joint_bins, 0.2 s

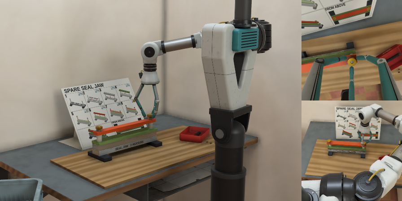R joints 86 50 -98 85 -92 79 -5, 557 -255 151, 0 0 -100, -76 -65 0, 37, tips 0 -25 199, 21 12 199, -22 12 199. Torso joints 469. Base. Camera -739 1330 674, 62 -76 -22, -77 -63 0

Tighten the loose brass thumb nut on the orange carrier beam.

127 128 128 129 127 128 44 53 128 128 128 128 128 128 128 128 128 129 128 128 128
